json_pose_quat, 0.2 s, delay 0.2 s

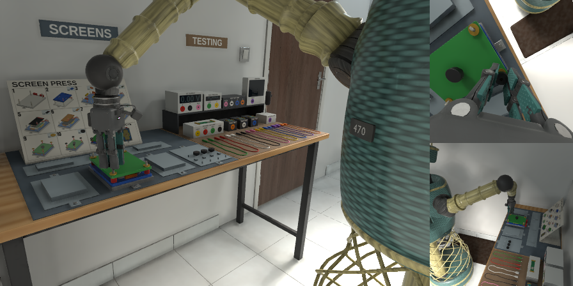R 688 -315 81, 0 0 -100, 21 98 0, 21. Base. Camera 487 412 349, -10 -95 -29, -99 10 3
{"arm": {"position": [0.688, -0.315, 0.081], "rotation": [0.002, 0.106, 0.994, 0.000], "gripper": 0.021}, "base": [0.000, 0.000, 0.000]}

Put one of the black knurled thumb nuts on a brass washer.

{"arm": {"position": [0.688, -0.316, 0.078], "rotation": [0.002, 0.108, 0.994, 0.000], "gripper": 0.000}}
